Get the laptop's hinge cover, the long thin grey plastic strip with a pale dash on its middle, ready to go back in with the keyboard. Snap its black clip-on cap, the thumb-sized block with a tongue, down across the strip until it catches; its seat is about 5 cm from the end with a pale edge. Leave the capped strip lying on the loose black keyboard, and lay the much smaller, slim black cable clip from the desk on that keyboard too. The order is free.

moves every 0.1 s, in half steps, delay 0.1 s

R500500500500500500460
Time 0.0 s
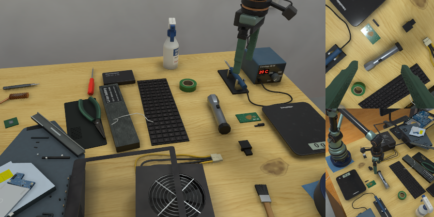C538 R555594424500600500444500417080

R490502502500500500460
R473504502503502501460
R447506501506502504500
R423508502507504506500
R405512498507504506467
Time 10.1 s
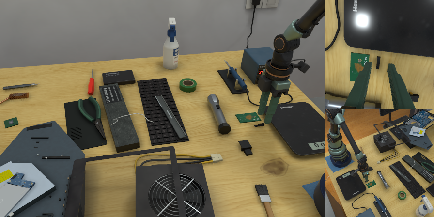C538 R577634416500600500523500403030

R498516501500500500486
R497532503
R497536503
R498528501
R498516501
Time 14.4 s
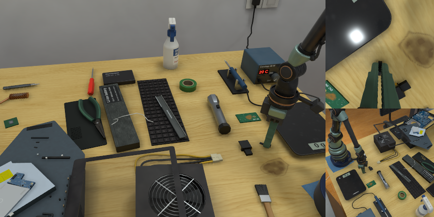C538 R575640395500600500452500412005

R470432516
R441448529
R413472540500498500500
R399492539
R393500535
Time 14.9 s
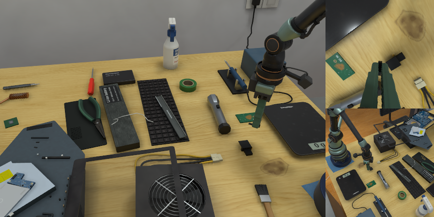C538 R562627401501600499453500412005

R390502527
R389504519
R389504513501498502500
R388502509
R389502500
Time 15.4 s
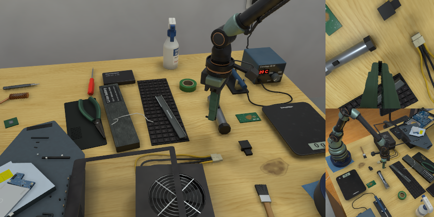C538 R533627407501600499454500411005

R391506495501500504500
R391516489
R401526487
R429544489501498502500
R464554495
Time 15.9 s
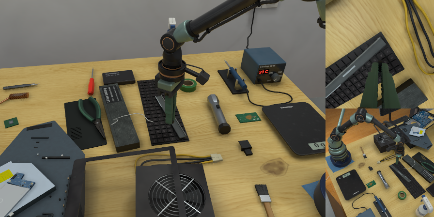C538 R504630404501600500454500411005

R486548497
R497530499
R500514500
hold
R500502500
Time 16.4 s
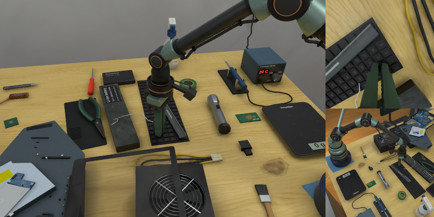C538 R499640403500600500455500411005

hold
R500500500500500500534
hold
R500498500
hold
R500496500
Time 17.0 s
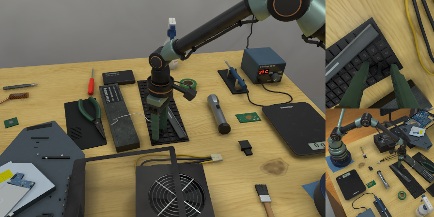C538 R499640403500600500455500411039

R500482500
R504468500500502500500
R523452498500510500500
R545444495500520500500
R573456494500530500500
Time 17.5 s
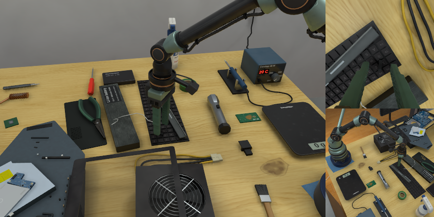C538 R501633403500600500452500412039

R594476487500540500500
R604492481499546498500
R605498479499546498500
R604500475499546498500
R604500471499546498500
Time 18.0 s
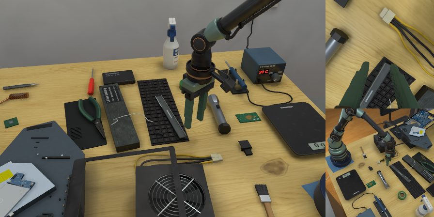C538 R525627400499600500424500435039

R601500468499546498500
R600504464499546498500
R590514466499540498500
R576522469499532498500
R552526478499518498500
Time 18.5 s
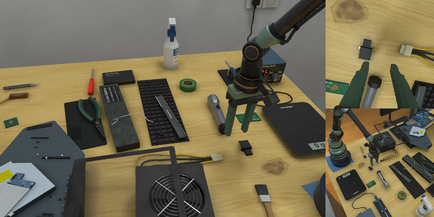C538 R552628392499600500404500471039

R526524490499508498500
R509516496
R504506499500500500500
hold
hold
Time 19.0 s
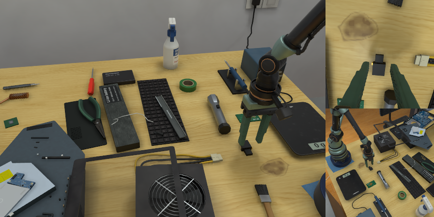C538 R560633389500600500402500480039

R498510501
R499520503500498500500
R501528502
R501532502500498500500
R501528502500498500500
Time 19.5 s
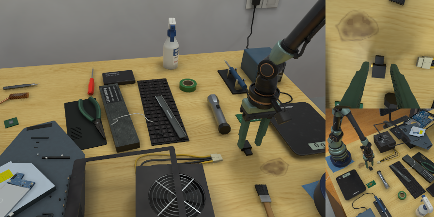C538 R560637389500600500402500479039

R500520500500498500500
R500510500
hold
hold
hold
R500500500500500500461
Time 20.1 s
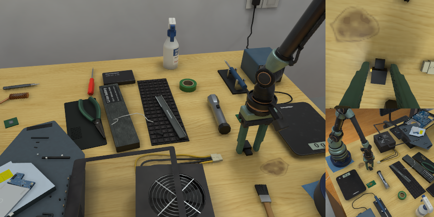C538 R560641389500600500402500478039

hold
hold
hold
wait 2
R500484500
R498466501
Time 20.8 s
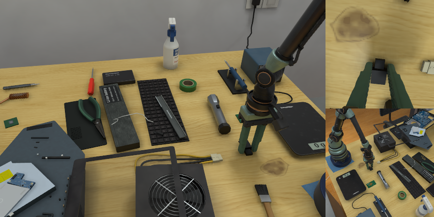C538 R560641389500600500402500478027

R490446508500506500500
R479436517500516500500
R456446536500532500500
R433466554500546500500
R421484562500552500500
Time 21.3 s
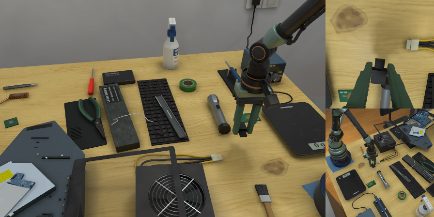C538 R552627395500600500400500495027

R417496564501554502500
R417500564501556502500
R417500562501556502500
R417502562501554502500
R417502562501554502500
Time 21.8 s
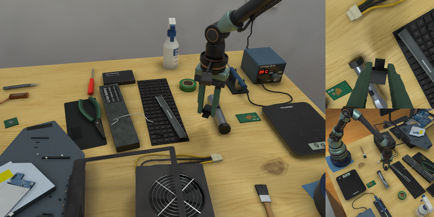C538 R530626411500600500411501545027

R415502563501556502500
R416502560501554502500
R420502559501552502500
R423504555503548503500
R433512547503540503500
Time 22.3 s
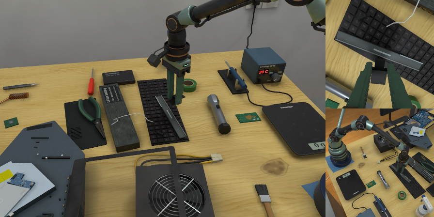C538 R508627427501600499444501583027

R442522539501532502500
R455528532501524502500
R472530522501512502500
R485526512
R493514505
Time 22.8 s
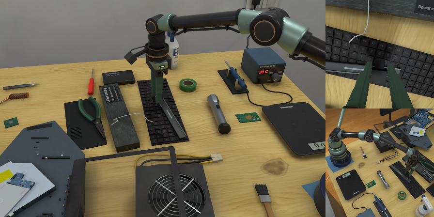C538 R496633435500600500464500593027

hold
hold
R502508499500502500500
R506516498
R506518498499502498500
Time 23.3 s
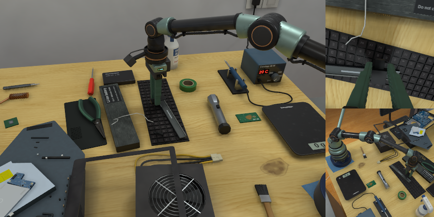C538 R495635436500600500464500593027

R500514500500502500500
R500512500
R502510499
R503508501
R501506502
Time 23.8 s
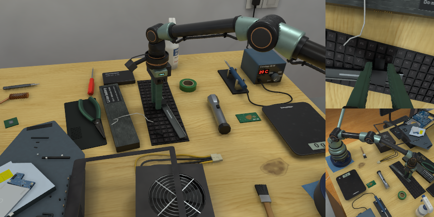C538 R496639435500600500465500594027

R500510500
R500512500
R500514500
R500518500
hold
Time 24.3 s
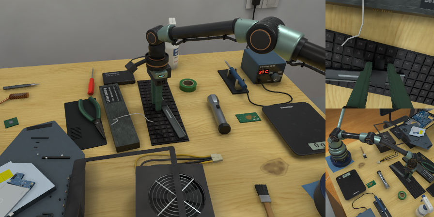C538 R496640436500600500465500594027

R502514499
R502508499
R502500499
R502494499
R500488500
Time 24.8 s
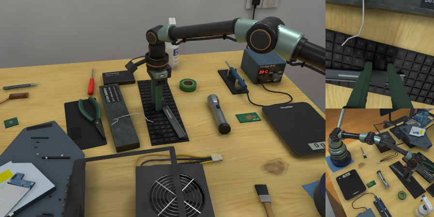C538 R496640436500600500465500594027

R500490500
hold
hold
R500506500
R500510500
R500508500
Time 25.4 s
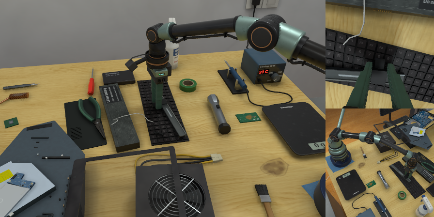C538 R496639436500600500465500594027

hold
hold
R500500500500500500525
hold
hold
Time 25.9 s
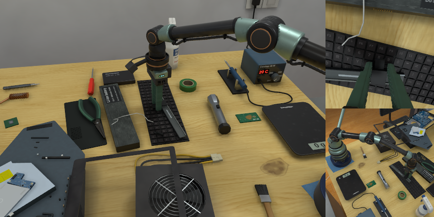C538 R496640436500600500465500594032

hold
R500498500
R500484500
R502464499
R507440495
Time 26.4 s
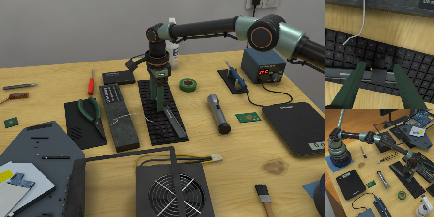C538 R496638436500600500465500594052

R511420489
R520416484
R524422480
R521440483
R515460488
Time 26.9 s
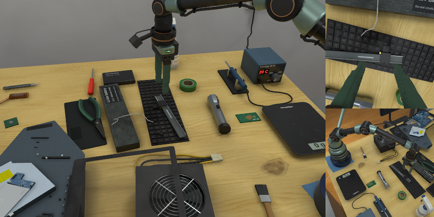C538 R501617432499600500465499594052

R508482493
hold
hold
R500500500
hold
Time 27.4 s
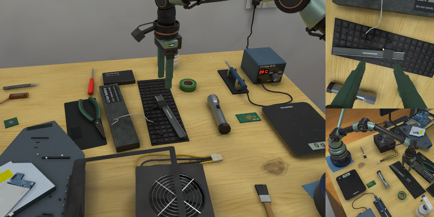C538 R502614431500600500465500594052

hold
hold
hold
hold
hold
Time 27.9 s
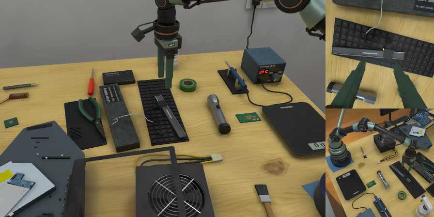C538 R502614431500600500465500594052

done
